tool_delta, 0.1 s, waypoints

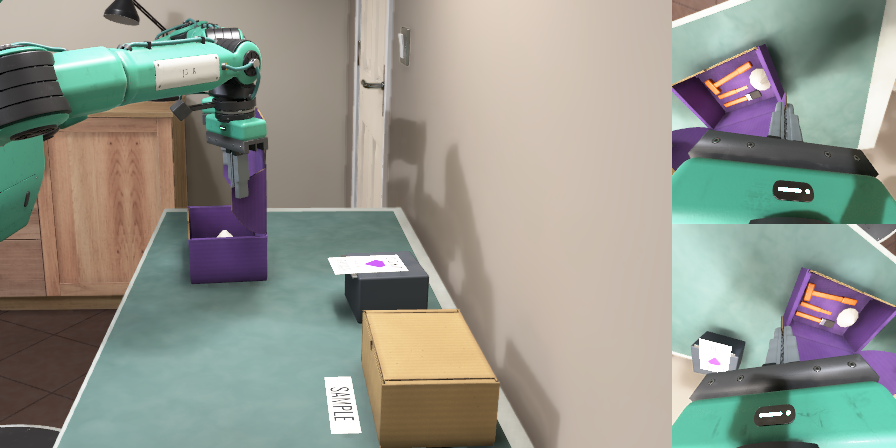R -154 337 1305, 4 100 3, -65 0 76, 2. L -198 336 1539, 5 100 -2, 34 0 94, 2. Base. Camera 518, 0 29 96, 100 -2 0

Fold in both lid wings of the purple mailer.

R499510501501500520498 L498491501498499480498 B500501500
